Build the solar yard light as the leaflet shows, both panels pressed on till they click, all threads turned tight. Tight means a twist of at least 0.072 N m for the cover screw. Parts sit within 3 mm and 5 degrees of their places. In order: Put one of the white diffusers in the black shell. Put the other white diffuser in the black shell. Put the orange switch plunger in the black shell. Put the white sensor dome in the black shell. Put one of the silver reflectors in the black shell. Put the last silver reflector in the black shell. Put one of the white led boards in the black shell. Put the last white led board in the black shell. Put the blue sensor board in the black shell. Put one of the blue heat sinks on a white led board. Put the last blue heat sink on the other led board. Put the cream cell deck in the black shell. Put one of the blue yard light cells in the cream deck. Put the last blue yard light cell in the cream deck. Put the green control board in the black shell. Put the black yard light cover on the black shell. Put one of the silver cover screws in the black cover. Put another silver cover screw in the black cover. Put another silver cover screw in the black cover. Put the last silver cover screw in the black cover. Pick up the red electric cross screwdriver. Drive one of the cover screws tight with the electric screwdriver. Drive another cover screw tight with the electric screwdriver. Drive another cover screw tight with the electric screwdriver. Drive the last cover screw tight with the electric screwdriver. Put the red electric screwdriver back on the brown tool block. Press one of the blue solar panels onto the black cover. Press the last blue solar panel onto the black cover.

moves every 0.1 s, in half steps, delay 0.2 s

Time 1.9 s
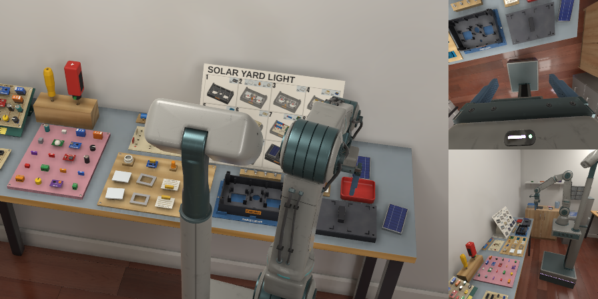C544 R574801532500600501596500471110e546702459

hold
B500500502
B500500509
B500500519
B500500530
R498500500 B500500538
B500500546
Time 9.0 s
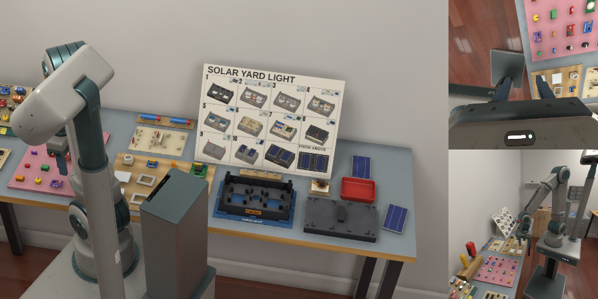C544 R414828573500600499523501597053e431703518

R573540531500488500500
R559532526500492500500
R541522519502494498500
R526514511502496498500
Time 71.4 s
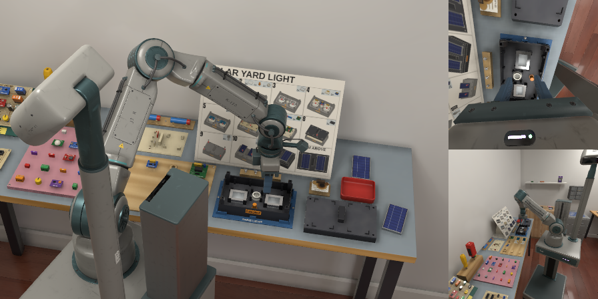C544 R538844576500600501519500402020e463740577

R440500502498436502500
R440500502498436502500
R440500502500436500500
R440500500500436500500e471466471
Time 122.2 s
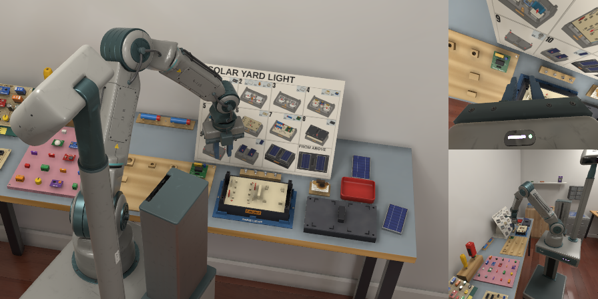C544 R508844608502600509595495532026e450726567

R423500577508460494500
R421500577506462494500
R423500577506462494500
R421500577506462492500e461514515
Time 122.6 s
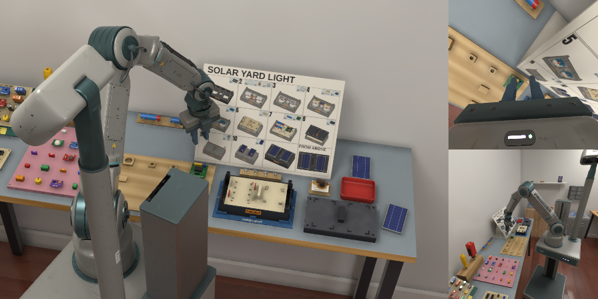C544 R491844624503599515582489557026e444726568

R423500577508462492500e461516515
R421500577508462492500
R423500577508462492500
R421500577506462490500
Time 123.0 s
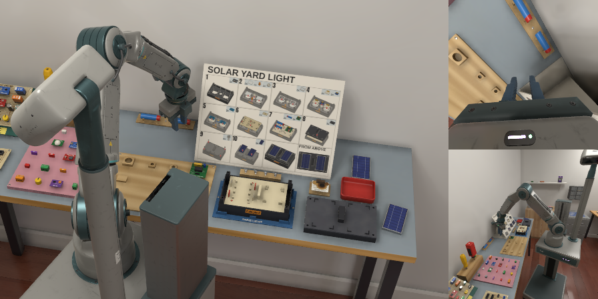C544 R472844642504598520559481578026e436730572

R425506577506462490500
R433518574506464490500
R450534564506468490500
R470548547506472492500
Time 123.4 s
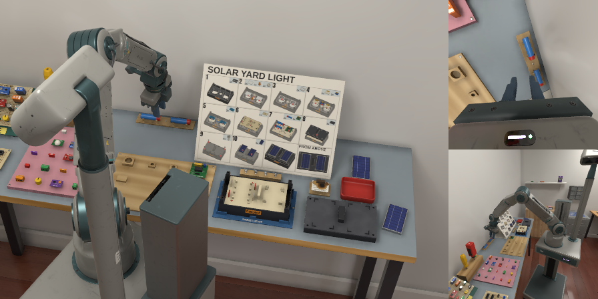C544 R457845658505597525534475590026e430736577

R489548530504478494500
R501538516504486496500
R500524508502492498500
hold
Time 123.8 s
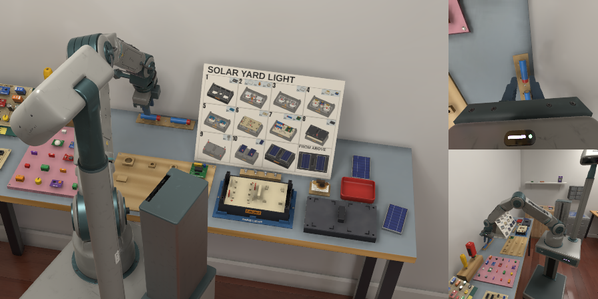C544 R453854665505596528519471594026e430743582

hold
hold
R500514504
R500528508
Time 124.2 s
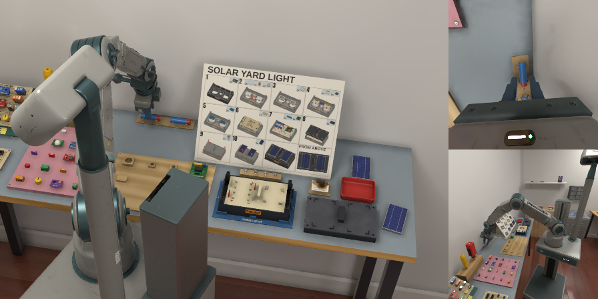C544 R453856666505596529517471594026e430744583

R502536510
R502532510
R500522508502500500500e492520510
R500512506e490510504
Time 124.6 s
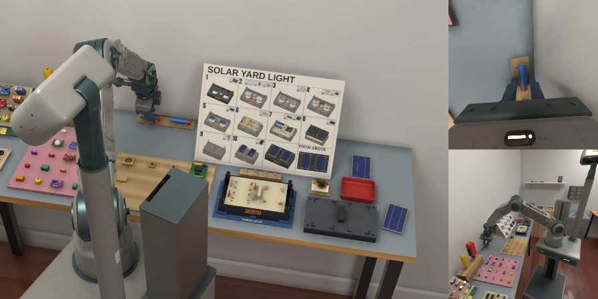C544 R453863668505596529517471594026e431749586

Re496504502
R500502500500502500485
hold
hold
